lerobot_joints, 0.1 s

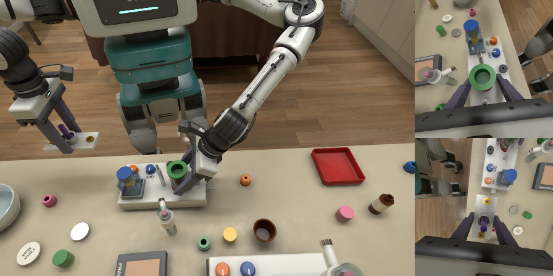R joints 118 63 -118 131 -83 80 -13, 340 -251 208, 0 0 -100, 98 -22 0, 57. L joints 87 28 -114 86 121 -44 117, 457 11 80, -12 -53 -84, -98 22 0, 75. Torso joints 409. Base. Camera 819 29 663, -64 13 -76, 24 97 -4
{"right_j1.pos": 117.9, "right_j2.pos": 62.7, "right_j3.pos": -118.4, "right_j4.pos": 131.1, "right_j5.pos": -82.9, "right_j6.pos": 79.5, "right_j7.pos": -12.9, "right_grip.pos": 45, "left_j1.pos": 86.6, "left_j2.pos": 27.9, "left_j3.pos": -114.1, "left_j4.pos": 85.9, "left_j5.pos": 121.4, "left_j6.pos": -43.9, "left_j7.pos": 116.6, "left_grip.pos": 58, "t1.pos": 408.5, "forward.pos": 0.0, "left.pos": 0.0, "turn_left.pos": 0.0}

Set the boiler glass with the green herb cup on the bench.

{"right_j1.pos": 118.0, "right_j2.pos": 62.7, "right_j3.pos": -118.3, "right_j4.pos": 131.1, "right_j5.pos": -82.8, "right_j6.pos": 79.6, "right_j7.pos": -12.9, "right_grip.pos": 40, "left_j1.pos": 86.4, "left_j2.pos": 27.9, "left_j3.pos": -114.1, "left_j4.pos": 86.0, "left_j5.pos": 121.2, "left_j6.pos": -43.7, "left_j7.pos": 116.6, "left_grip.pos": 58, "t1.pos": 408.6, "forward.pos": -0.2, "left.pos": 0.0, "turn_left.pos": 0.0}
